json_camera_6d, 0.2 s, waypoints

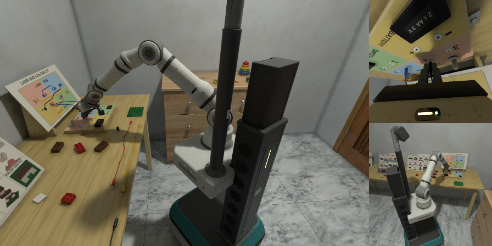R -574 -44 1068, -58 52 63, -45 45 -78, 10. Base. Camera 567, 0 -86 -51
{"arm": {"position": [-0.574, -0.044, 1.068], "rotation": [0.682, 0.731, 0.026, -0.447, 0.445, -0.776], "gripper": 0.010}, "base": [0.000, 0.000, 0.000]}

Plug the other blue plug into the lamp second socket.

{"arm": {"position": [-0.574, -0.040, 1.071], "rotation": [0.682, 0.731, 0.027, -0.447, 0.445, -0.776], "gripper": 0.000}, "base": [0.000, 0.000, 0.000]}
